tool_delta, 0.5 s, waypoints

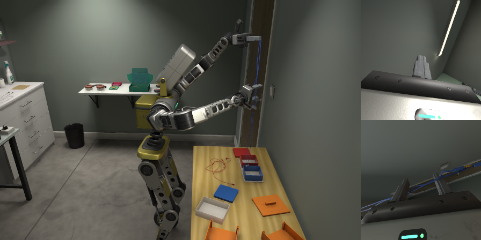R 411 469 1390, 78 -3 63, -11 97 19, 62. L 383 193 1393, 60 -12 -79, -79 3 -61, 0. Base. Camera 1801, 0 41 91, 100 1 0

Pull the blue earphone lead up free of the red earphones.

R500500500500500386500 L472503500485481502501 B500500500
